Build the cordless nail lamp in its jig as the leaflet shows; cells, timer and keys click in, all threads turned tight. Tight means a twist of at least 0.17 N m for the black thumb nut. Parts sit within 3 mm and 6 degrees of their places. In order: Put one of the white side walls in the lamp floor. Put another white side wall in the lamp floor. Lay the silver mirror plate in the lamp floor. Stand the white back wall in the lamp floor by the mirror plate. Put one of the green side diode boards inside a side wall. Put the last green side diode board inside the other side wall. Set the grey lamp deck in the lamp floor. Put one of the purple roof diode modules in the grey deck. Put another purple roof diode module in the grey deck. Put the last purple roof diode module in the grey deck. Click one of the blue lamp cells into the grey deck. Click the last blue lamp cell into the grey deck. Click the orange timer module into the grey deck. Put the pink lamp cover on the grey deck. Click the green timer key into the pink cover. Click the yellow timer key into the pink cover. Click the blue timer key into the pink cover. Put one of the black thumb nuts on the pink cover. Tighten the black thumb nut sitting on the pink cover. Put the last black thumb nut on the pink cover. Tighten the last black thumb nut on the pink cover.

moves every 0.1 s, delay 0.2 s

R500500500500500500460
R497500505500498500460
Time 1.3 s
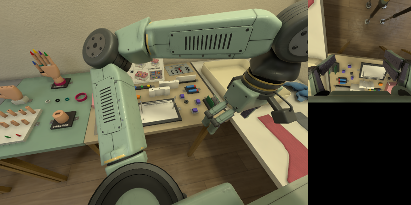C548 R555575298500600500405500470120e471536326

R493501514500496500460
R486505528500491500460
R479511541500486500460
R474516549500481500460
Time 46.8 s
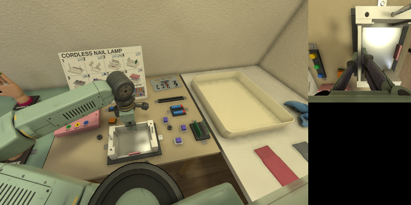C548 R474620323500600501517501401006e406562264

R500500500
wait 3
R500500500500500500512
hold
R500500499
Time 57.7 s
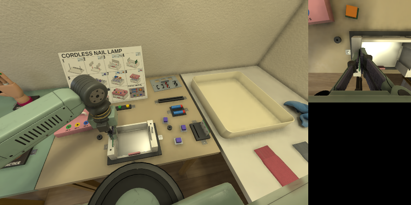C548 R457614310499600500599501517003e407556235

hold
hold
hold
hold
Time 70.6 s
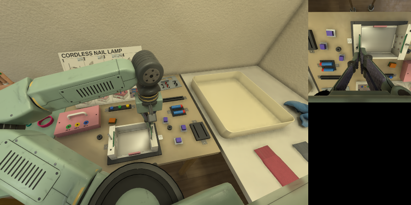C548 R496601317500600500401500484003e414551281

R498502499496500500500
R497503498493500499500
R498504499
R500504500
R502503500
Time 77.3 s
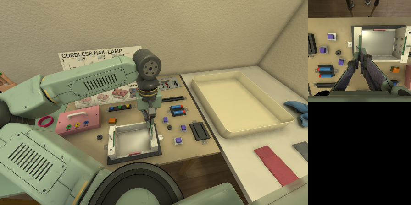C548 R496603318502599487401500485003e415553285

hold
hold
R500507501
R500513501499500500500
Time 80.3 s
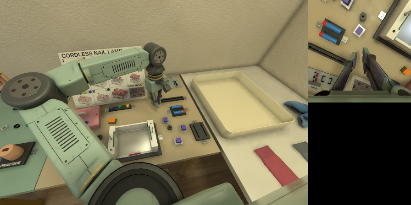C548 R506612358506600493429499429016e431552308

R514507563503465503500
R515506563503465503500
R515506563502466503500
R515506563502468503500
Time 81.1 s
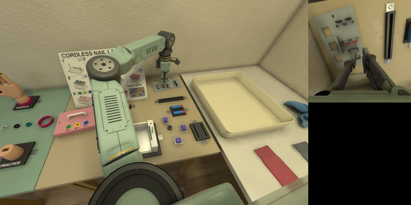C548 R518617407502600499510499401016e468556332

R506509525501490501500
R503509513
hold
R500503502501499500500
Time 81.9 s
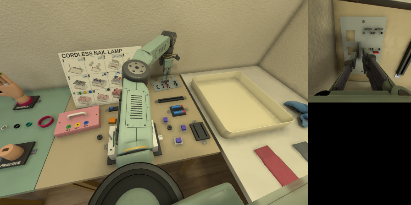C548 R522621419501600500527500404016e484562337

R498512500
R498514500
R499511500
R500506500
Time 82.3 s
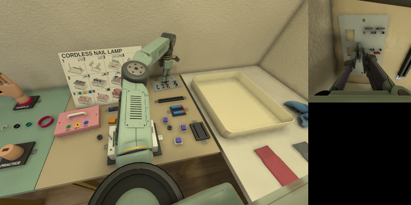C548 R521625419500600500527500404016e483563337

R500502500501500501500
hold
R500499500500500500500
R500500500
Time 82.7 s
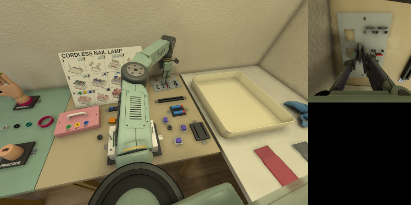C548 R521627419500600501527501404016e483564337

R501500500500500500484
hold
R500500500
hold
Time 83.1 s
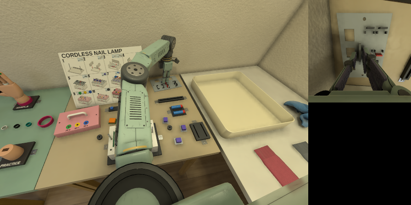C548 R521626419500600500527500404012e483564337

hold
hold
hold
hold
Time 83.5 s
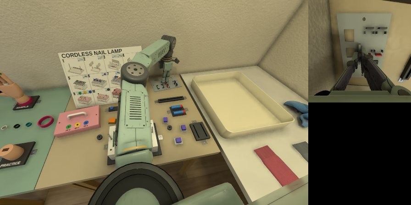C548 R521626419500600500527500404006e483564337

hold
hold
R500498500
R500495500
R500489500
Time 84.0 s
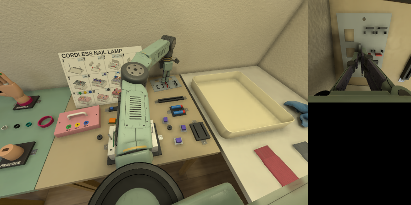C548 R521626419500600500527500404005e483564337

R500483499
R501479494
R502479487
R504482478
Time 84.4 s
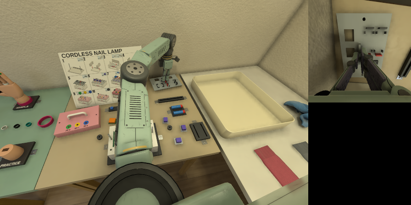C548 R521622419500600500527501404005e482561336

R505486472
R504493476
R503500484
R502503492
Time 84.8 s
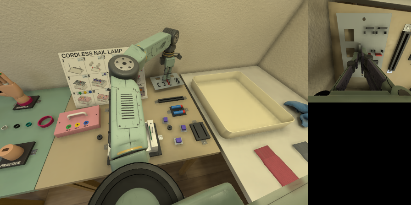C548 R523615409500600501527501404005e472555333

hold
hold
hold
B496501500
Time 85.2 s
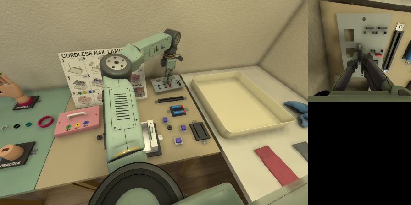C548 R523616406500600500527500404005e471554332

B485503500
B470507500
B455511500
B445513500
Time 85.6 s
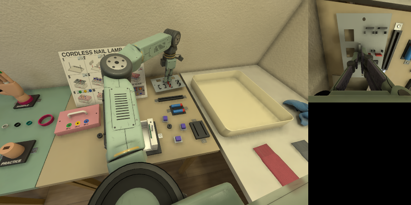C549 R523616406500600500527500404005e471554332

B443513500
B447512500
B456510500
B470507501
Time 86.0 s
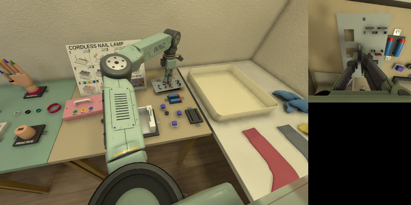C548 R523615407500600501527501404005e471555333

B485503501
hold
hold
hold
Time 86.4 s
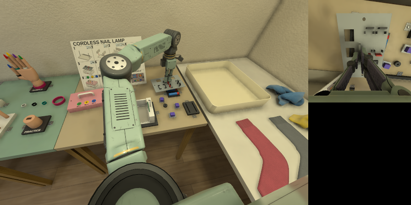C548 R523615407500600501527501404005e471554333

hold
hold
hold
R499484498500490500500
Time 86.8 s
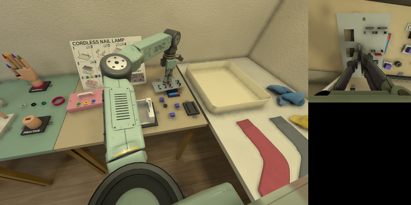C548 R523616406500600500527500404005e471555332

R497469496500480500500
R492459489500470500500
R487460483500463500500
R483467477500460500500
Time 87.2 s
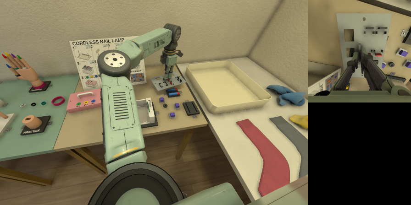C548 R522606405500600501550501413005e469549330

R480474472499458500500e471484482
R478484470499459500500e467494482
R477489470499459500500e465500482
R477494471499459500500e468497480
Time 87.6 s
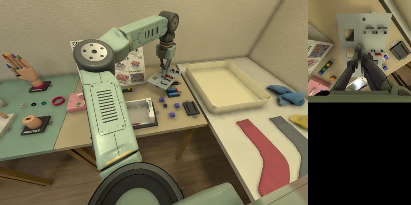C548 R514595394499600501589501454005e458541323

R478496471499459499500e468501480
R478498470499458499500e470500479
R478500471499459500500e471503479
R478500471499458500500e472503478
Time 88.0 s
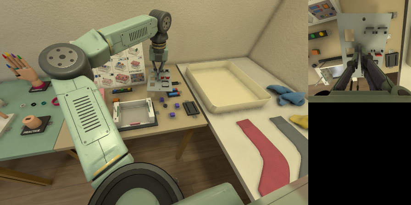C548 R506593384500600501600500503005e448541317

R479500471499459500500e475499476
R478500470499459500500e474503475
R477500469500459500500e474503473
R477500469500460500500e476498470
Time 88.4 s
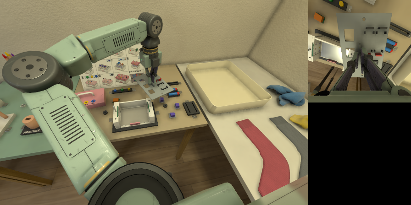C548 R495593370500600500577500564005e433541305

R476500468499459500500e477499468
R474501465499458500500e476504466
R473502464499459500500e476502461
R474502466500464500500
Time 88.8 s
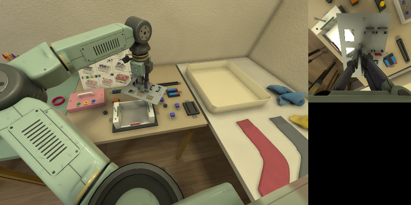C548 R485593357500600500529500596005e423542292

R478503469500471500500
R484505478499480500500
R491507489499490500500
R496505496499496500500
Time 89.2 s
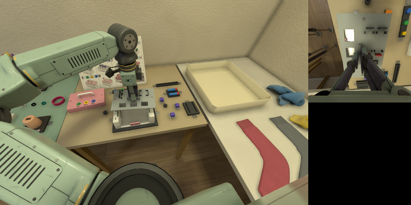C548 R476595345500600500487500599005e416540277

hold
hold
R500500500
hold
hold
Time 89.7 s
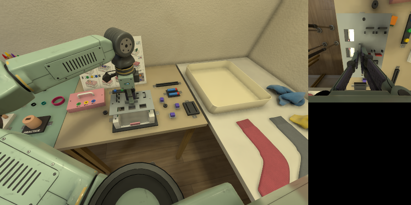C548 R475596343500600499484500599005e416540276

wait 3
R500500501
hold
hold
R500500500
hold
hold
R500502500
R500504500500500499500
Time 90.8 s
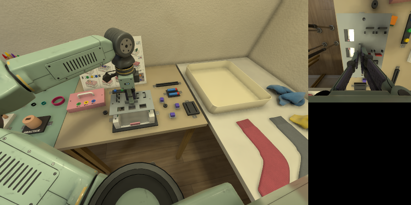C548 R475596344500600499484500599005e416540276

R500505500
R500505500
R500505500
R500506500
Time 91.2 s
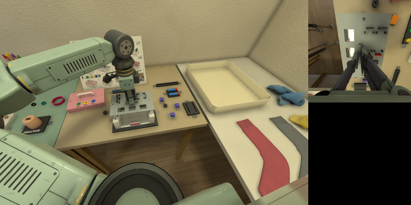C548 R475598344501600499484501599005e415541276

R500505500
R500505500
R500503500
R500502500
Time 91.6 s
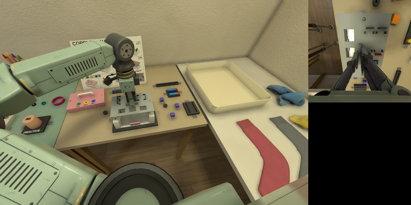C548 R475600344501600499484501599005e415542276

R501501501
hold
R500501501
R498501499
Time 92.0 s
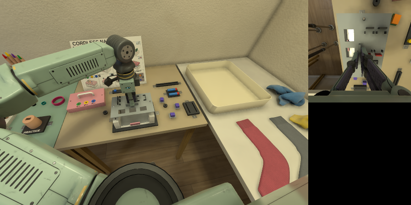C548 R475601344500600499484501599005e415542277

R500501499
R501501499
R501502500
R500502500
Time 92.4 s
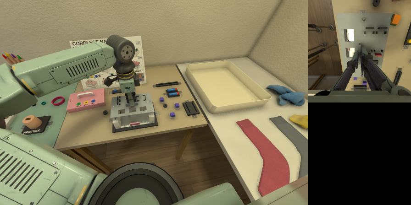C548 R475601344500600500484500599005e415542276

R499501501
hold
hold
hold
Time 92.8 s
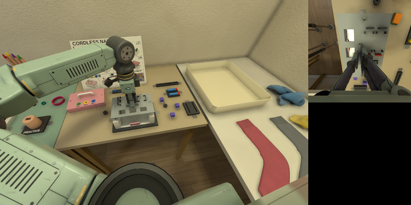C548 R475602344501600499484501599005e415543276

R500507500
R500514500
R500517500
R500514500
R500511500
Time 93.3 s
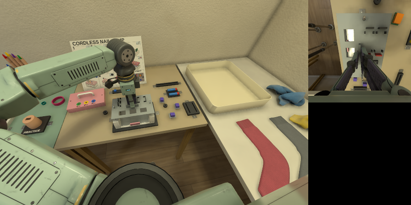C548 R475606344501600499484501599005e414544277

R500508500
R500505500
hold
hold
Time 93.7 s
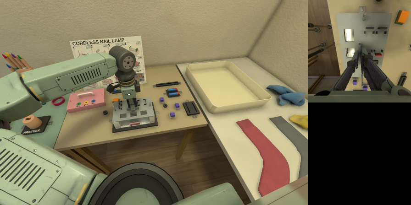C548 R475610344501600499484501599005e414545277

R500501500500500500510
R500501500500500500508
hold
hold
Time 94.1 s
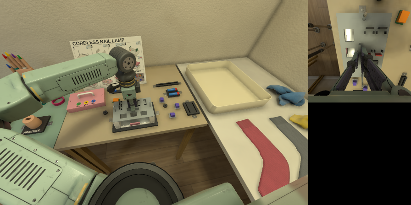C548 R475610344501600499484501599010e414545277

hold
hold
R500492500
R501485501500501500522e501498501
R508485507500506500500
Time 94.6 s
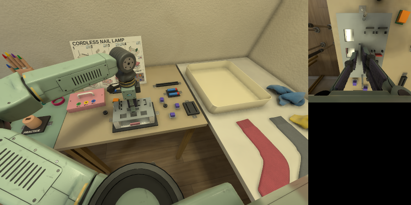C548 R475610344501600499484501599014e414545277

R517490514500514500500
R526494522500525500500
R533495526500533500500
R534497527500537500500
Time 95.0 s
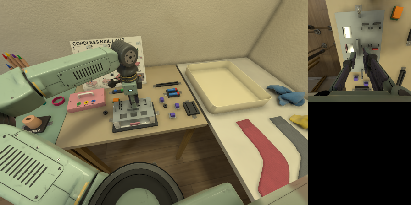C548 R479605347500600499497501600028e417545285

R533498526501539500500
R531500525501539500500
R529501524501539500500
R530503524500539500500
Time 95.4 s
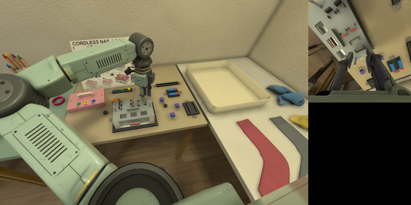C548 R493604358500600499548501588036e426548301

R529507524501539500500e523514530
R529514524501539500500e523519529
R527521522501539499500
R521529517501535500500
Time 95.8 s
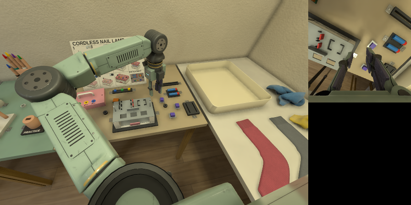C548 R505605368500600499587501549036e436554314

R514532511501529500500
R507528506501520500500
R502520502501511499500
R500511500
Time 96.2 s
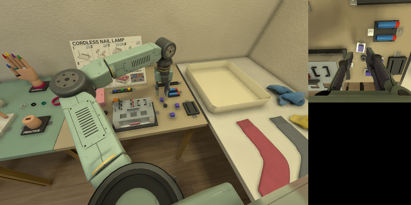C548 R513617374500600500600501505036e442562320

R499503500500501500500
R500500500
hold
hold
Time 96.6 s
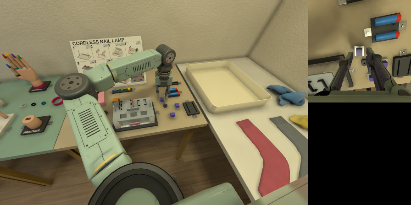C548 R514621374500600500600500499036e441563320

hold
R499508499
R499516499
R499518499500499500500
R500513500
